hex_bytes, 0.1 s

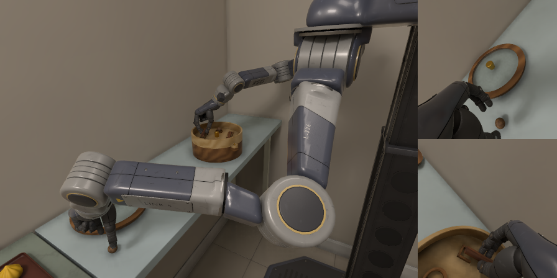R -40 352 926, -7 100 1, -97 -7 25, 8, tips 16 34 125, 24 56 126, 7 57 125, -10 43 56, -22 42 51. L -250 395 400, 0 100 0, 64 0 -77, 42, tips 15 -18 125, 24 -76 125, 6 -75 125, -10 -40 66, -21 -39 59. Base. Camera 448, -2 39 92, 100 5 0

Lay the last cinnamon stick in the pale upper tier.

8037FF815800800800FFF8008008008008008008008008008008008008008008007FC800803800800800903800800800800800800800800800800800800800800800800800800
